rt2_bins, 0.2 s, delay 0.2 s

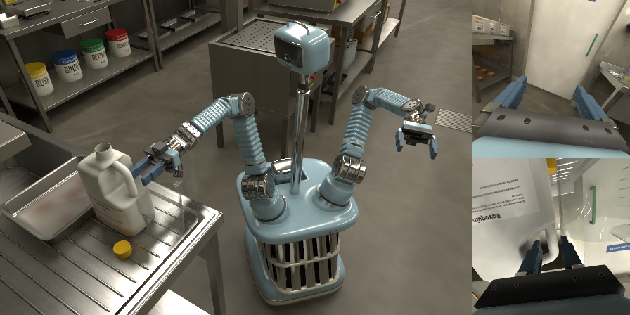R 310 -615 1062, 71 -70 -1, 70 71 0, 39. L 320 265 979, 86 -51 -7, -50 -86 9, 94. Camera 1083 -486 1704, -77 15 -63, 22 97 -4

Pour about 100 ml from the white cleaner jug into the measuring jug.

0 135 121 128 128 128 128 150 128 128 128 128 128 128 0
